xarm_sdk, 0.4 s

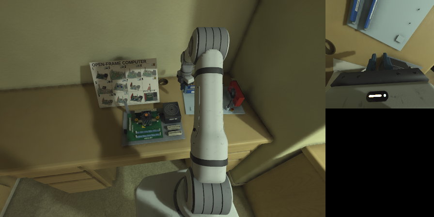R 660 -127 129, -1 0 -100, -93 -37 1, 20. Camera -1 136 778, 63 -12 -77, -19 -98 0
arm.set_servo_cartesian([660.5, -127.4, 129.3, 179.5, 0.2, -68.3])
arm.set_gripper_position(154)

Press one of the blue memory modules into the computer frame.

arm.set_servo_cartesian([697.1, -198.3, 109.7, 179.7, -0.1, -85.5])
